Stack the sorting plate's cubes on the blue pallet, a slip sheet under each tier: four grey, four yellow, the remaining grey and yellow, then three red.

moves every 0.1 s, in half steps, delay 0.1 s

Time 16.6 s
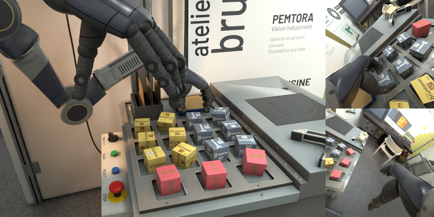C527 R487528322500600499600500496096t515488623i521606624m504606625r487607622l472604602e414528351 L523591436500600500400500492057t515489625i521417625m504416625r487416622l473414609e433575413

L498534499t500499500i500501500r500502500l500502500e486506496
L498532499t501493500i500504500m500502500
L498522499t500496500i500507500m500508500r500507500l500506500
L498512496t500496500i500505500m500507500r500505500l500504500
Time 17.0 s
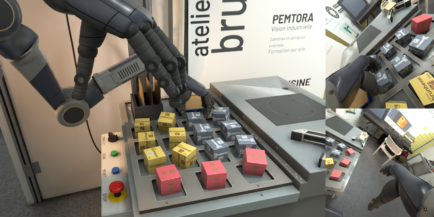C527 R487528322500600499600500496096t515488623i521606624m504606625r487607622l472604602e414528351 L523598436500600500400500492054t515486625i521418625m504417625r487417622l473416609e430576412

Lt500496500i500505500m500505500r500505500l500504500
Lt500499500i500501500m500500499r500506500l500506500
L498492499t500492498i500504499m500502499l500506500
L498482499t501484497i500508499m500504499r500502500
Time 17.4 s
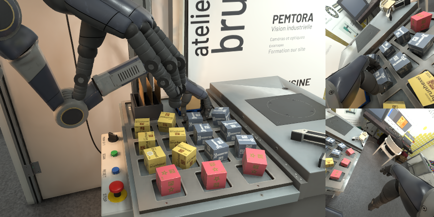C527 R487528322500600499600500496096t515488623i521606624m504606625r487607622l472604602e414528351 L523599436500600500400500492046t515484625i521423626m504423625r487424622l473422609e430577411

L497470510t501479495i500510498m500505499r500502499
L492462528t501481496r500503499
L487462553500498500500t500481496i500512498m500506499l500502500
L482472576500494500500
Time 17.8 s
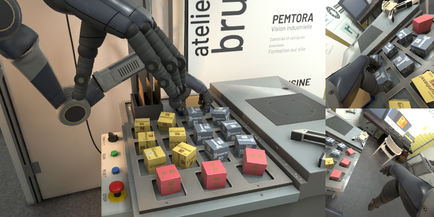C527 R487528322500600499600500496096t515488623i521606624m504606625r487607622l472604602e414528351 L523594439500600500400500492042t516481624i521424625m504424625r487425622l472426609e431575414

L478478590500492500500
L477480596500492500500
L478482594501492498500
L477486591503492499500
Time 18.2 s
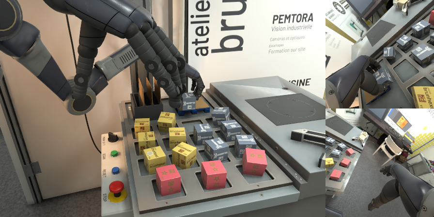C527 R487528322500600499600500496096t515488623i521606624m504606625r487607622l472604602e414528351 L519589458500600499401500487042t516481624i521424625m504424625r487425621l472428609e433570421

L479492585502494501500
L483498571500496500500
L487506548
L493516524
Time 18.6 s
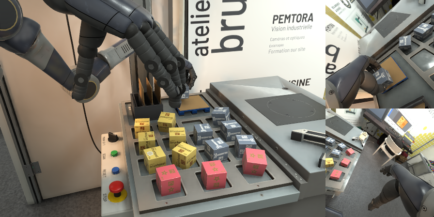C527 R487528322500600499600500496096t515488623i521606624m504606625r487607622l472604602e414528351 L515588477500600499402500482042t516481624i521424625m504424625r487425621l472428609e434565429

L496516507
hold
hold
hold
